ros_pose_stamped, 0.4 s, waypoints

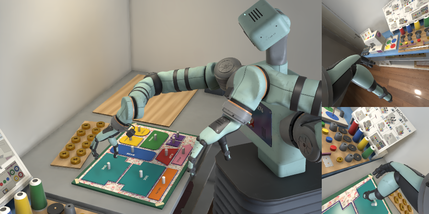R 560 -185 147, 0 1 -100, 94 -34 -1, 51, tips 13 7 105, 20 71 106, 5 71 106. L 410 292 393, -1 0 -100, -98 -18 0, 81, tips 13 10 103, 18 -89 104, 3 -90 105. Base. Camera 744 933 885, -29 -85 -44, -95 32 0
right_pose: {position: {x: 0.5604, y: -0.1851, z: 0.1473}, orientation: {x: -0.818, y: -0.575, z: 0.000, w: 0.004}}
right_gripper: {position: 0.0513}
right_thumb: {thumb_x: 0.0125, thumb_y: 0.0074, thumb_z: 0.1048}
right_index: {index_x: 0.0200, index_y: 0.0713, index_z: 0.1057}
right_middle: {middle_x: 0.0050, middle_y: 0.0712, middle_z: 0.1057}
left_pose: {position: {x: 0.4102, y: 0.2919, z: 0.3932}, orientation: {x: 0.767, y: -0.641, z: -0.003, w: 0.001}}
left_gripper: {position: 0.0806}
left_thumb: {thumb_x: 0.0127, thumb_y: 0.0104, thumb_z: 0.1033}
left_index: {index_x: 0.0178, index_y: -0.0891, index_z: 0.1043}
left_middle: {middle_x: 0.0034, middle_y: -0.0895, middle_z: 0.1052}
base: {forward: 0.0000, left: 0.0000, turn_left: 0.000}

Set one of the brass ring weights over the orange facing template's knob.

right_pose: {position: {x: 0.5928, y: -0.3222, z: 0.0970}, orientation: {x: -0.798, y: -0.603, z: -0.001, w: -0.001}}
right_gripper: {position: 0.0514}
right_thumb: {thumb_x: 0.0126, thumb_y: 0.0072, thumb_z: 0.1048}
right_index: {index_x: 0.0199, index_y: 0.0715, index_z: 0.1057}
right_middle: {middle_x: 0.0049, middle_y: 0.0713, middle_z: 0.1057}
left_pose: {position: {x: 0.4102, y: 0.2915, z: 0.3934}, orientation: {x: 0.767, y: -0.641, z: -0.003, w: 0.001}}
base: {forward: 0.0000, left: -0.0001, turn_left: 0.000}
